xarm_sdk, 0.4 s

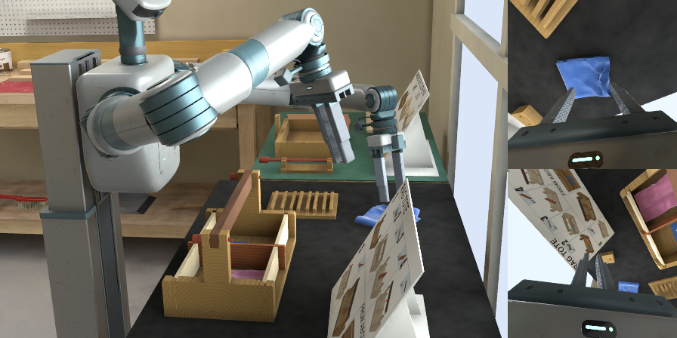R 562 -297 1144, 31 0 -95, -67 71 -22, 18. L 684 190 886, 14 -23 -96, 50 85 -13, 86. Base. Camera 597 -1639 1559, -15 94 -31, 99 15 -3
right.set_servo_cartesian([561.8, -297.0, 1143.8, -167.1, 12.4, -133.5])
right.set_gripper_position(119)
left.set_servo_cartesian([683.7, 189.6, 885.6, -172.3, 13.5, 151.4])
left.set_gripper_position(569)
base.move(0.0, 0.0, 0.0)

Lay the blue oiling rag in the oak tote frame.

right.set_servo_cartesian([562.0, -297.0, 1143.7, -167.1, 12.5, -133.5])
left.set_servo_cartesian([664.8, 161.9, 892.1, -179.9, 22.9, 150.0])
